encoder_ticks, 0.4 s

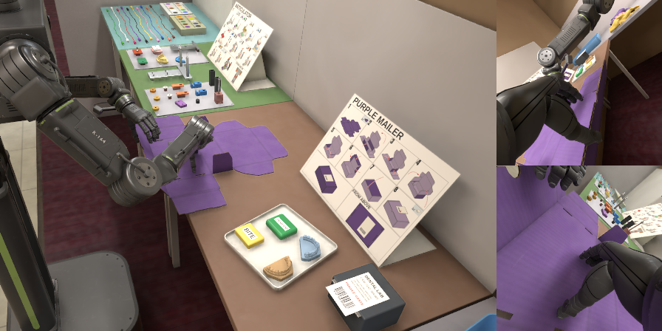R joints 35 28 -56 90 66 -59 -40, 462 -33 14, 1 1 -100, 16 99 1, 81, tips 12 -11 103, 18 89 104, -1 91 105, -11 90 102, -24 88 86. L joints -14 32 -25 130 49 -46 -34, 333 44 75, 22 -34 -91, -42 81 -41, 63, tips 17 2 104, 17 -74 106, 3 -75 105, -10 -74 102, -23 -75 92. Torso joints 773. Base. Camera 164 -1087 807, 35 73 -59, 92 -39 6
2443,2365,1413,3070,2803,1372,1587,81,12,-11,103,18,89,104,-1,91,105,-11,90,102,-24,88,86,1888,2407,1766,3525,2606,1529,1662,63,17,2,104,17,-74,106,3,-75,105,-10,-74,102,-23,-75,92,773,0,0,2048

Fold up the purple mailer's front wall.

2443,2361,1408,3061,2802,1369,1585,81,13,-11,103,18,89,105,4,87,107,-10,90,102,-24,88,86,2069,2391,1732,3362,2744,1474,1602,41,8,-11,105,17,-74,106,3,-74,105,-10,-74,102,-23,-76,91,773,0,0,2048
